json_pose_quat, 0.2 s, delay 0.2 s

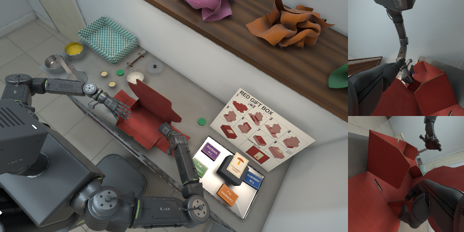R 480 -134 40, 42 12 -90, -5 99 11, 0, tips 15 29 91, 17 41 91, 6 38 53, -8 36 47, -18 35 42. L 392 93 105, 34 -57 -75, 18 82 -54, 24, tips 47 -87 63, 22 -118 85, 4 -129 85, -15 -122 82, -33 -103 71. Base. Camera 206 -308 967, 37 19 -91, 61 -79 8
{"right": {"position": [0.480, -0.134, 0.040], "rotation": [0.215, -0.015, 0.975, 0.060], "gripper": 0.000, "thumb": [0.015, 0.029, 0.091], "index": [0.017, 0.041, 0.091], "middle": [0.006, 0.038, 0.053], "ring": [-0.008, 0.036, 0.047], "little": [-0.018, 0.035, 0.042]}, "left": {"position": [0.392, 0.093, 0.105], "rotation": [0.195, 0.032, 0.934, -0.298], "gripper": 0.024, "thumb": [0.047, -0.087, 0.063], "index": [0.022, -0.118, 0.085], "middle": [0.004, -0.129, 0.085], "ring": [-0.015, -0.122, 0.082], "little": [-0.033, -0.103, 0.071]}, "base": [0.000, 0.000, 0.000]}

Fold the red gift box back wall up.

{"right": {"position": [0.481, -0.134, 0.038], "rotation": [0.215, -0.015, 0.975, 0.059], "thumb": [0.018, 0.038, 0.087], "index": [0.019, 0.030, 0.082], "middle": [0.006, 0.038, 0.052], "ring": [-0.008, 0.035, 0.047]}, "left": {"position": [0.400, 0.107, 0.049], "rotation": [0.205, 0.036, 0.932, -0.297], "gripper": 0.022, "thumb": [0.047, -0.088, 0.062], "middle": [0.003, -0.128, 0.086], "ring": [-0.014, -0.121, 0.083], "little": [-0.033, -0.103, 0.072]}}
